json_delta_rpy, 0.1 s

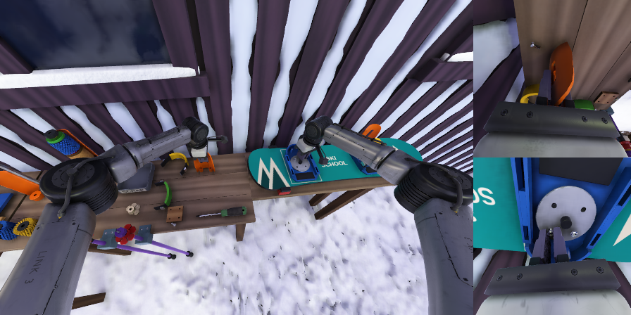R 628 -355 68, 0 1 -100, -32 95 1, 10. L 648 95 85, 0 0 -100, -100 6 0, 9. Base. Head -6 55. Camera 232 -8 662, 57 -6 -82, -11 -99 0

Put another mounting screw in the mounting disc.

{"right": {"position": {"x": -0.3, "y": -0.4, "z": 0.1}, "rotation": {"roll": 0.0, "pitch": -0.2, "yaw": 2.3}, "grip": 0.00}, "left": {"grip": 0.00}}
